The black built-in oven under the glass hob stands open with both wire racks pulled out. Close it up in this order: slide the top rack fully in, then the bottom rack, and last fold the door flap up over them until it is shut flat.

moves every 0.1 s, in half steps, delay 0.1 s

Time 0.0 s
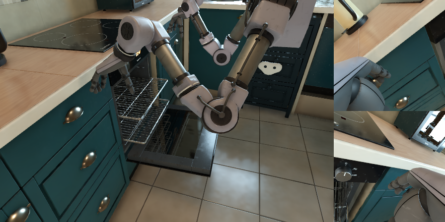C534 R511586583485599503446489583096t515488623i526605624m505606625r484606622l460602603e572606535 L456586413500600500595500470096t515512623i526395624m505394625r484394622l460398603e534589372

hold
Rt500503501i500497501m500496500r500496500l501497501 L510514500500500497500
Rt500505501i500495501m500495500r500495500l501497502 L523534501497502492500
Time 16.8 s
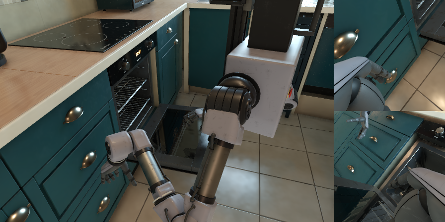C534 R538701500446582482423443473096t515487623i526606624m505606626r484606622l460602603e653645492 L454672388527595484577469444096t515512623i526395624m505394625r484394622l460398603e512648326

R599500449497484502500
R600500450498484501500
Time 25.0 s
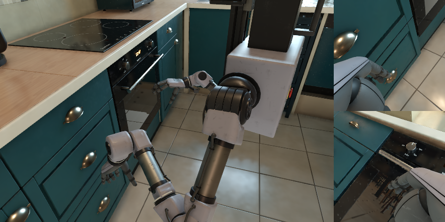C534 R494654509434573484429432483096t515487623i526606624m505607625r484607621l460602603e606666485 L454672388527595484577469444096t515512623i526395624m505394625r484394622l460398603e512648326

R539516489
R521510495
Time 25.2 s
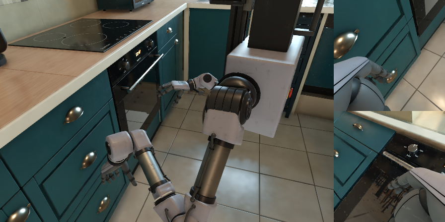C534 R498656507434573484429432483096t515487623i526606624m505607625r484607621l460602603e613665485 L454672388527595484577469444096t515512623i526395624m505394625r484394622l460398603e512648326

hold
R499500498
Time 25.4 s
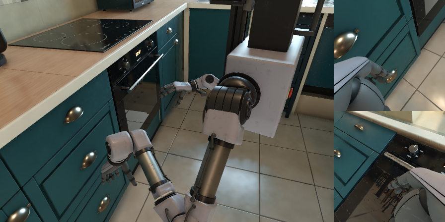C534 R499657507434573484429432483096t515487623i526606624m505607625r484607621l460602603e615665485 L454672388527595484577469444096t515512623i526395624m505394625r484394622l460398603e512648326

hold
hold
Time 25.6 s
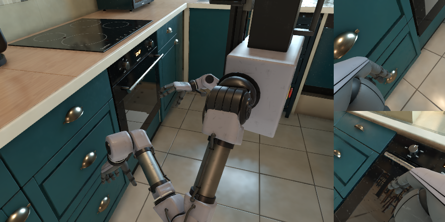C534 R499656507434573484429432483096t515487623i526606624m505607625r484607621l460602603e615665485 L454672388526595484577469444096t515512623i526395624m505394625r484394622l460398603e512648327

hold
hold
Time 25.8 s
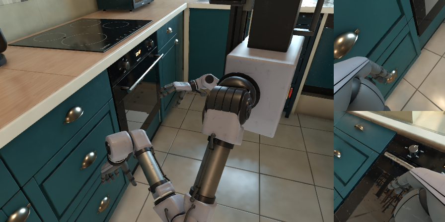C534 R499656507434573484429432483096t515487623i526606624m505607625r484607621l460602603e615665485 L454672388526595484577469444096t515512623i526395624m505394625r484394622l460398603e512648327

hold
hold
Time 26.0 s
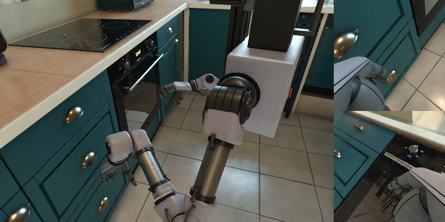C534 R499656507434573484429432483096t515487623i526606624m505607625r484607621l460602603e615665485 L454672388526595484577469444096t515512623i526395624m505394625r484394622l460398603e512648327

hold
hold
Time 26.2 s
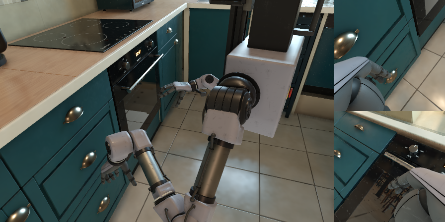C534 R499656507434573484429432483096t515487623i526606624m505607625r484607621l460602603e615665485 L454672388526595484577469444096t515512623i526395624m505394625r484394622l460398603e512648327

hold
hold
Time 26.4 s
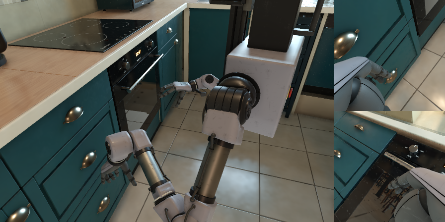C534 R499656507434573484429432483096t515487623i526606624m505607625r484607621l460602603e615665485 L454672388526595484577469444096t515512623i526395624m505394625r484394622l460398603e512648327

hold
hold
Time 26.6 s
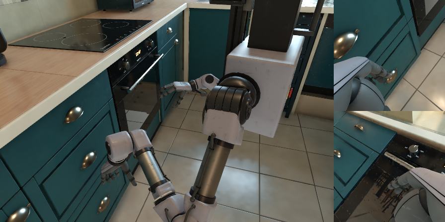C534 R499656507434573484429432483096t515487623i526606624m505607625r484607621l460602603e615665485 L454672388526595484577469444096t515512623i526395624m505394625r484394622l460398603e512648327

done
